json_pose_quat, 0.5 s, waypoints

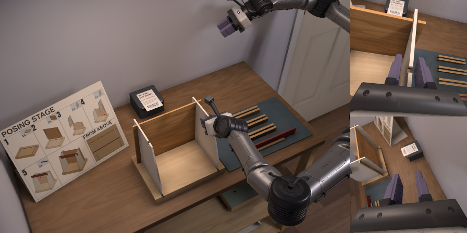R 655 -10 381, 58 59 -57, 71 -70 0, 28. L 531 321 229, 71 -41 -57, -50 -87 0, 28. Base. Camera 112 1206 1293, 37 -58 -73, -85 -53 -1
{"right": {"position": [0.655, -0.010, 0.381], "rotation": [0.179, -0.816, -0.343, -0.428], "gripper": 0.028}, "left": {"position": [0.531, 0.321, 0.229], "rotation": [0.119, 0.856, -0.228, 0.449], "gripper": 0.028}, "base": [0.000, 0.000, 0.000]}

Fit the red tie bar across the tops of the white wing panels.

{"left": {"position": [0.478, 0.336, 0.273], "rotation": [0.134, 0.850, -0.257, 0.439]}}
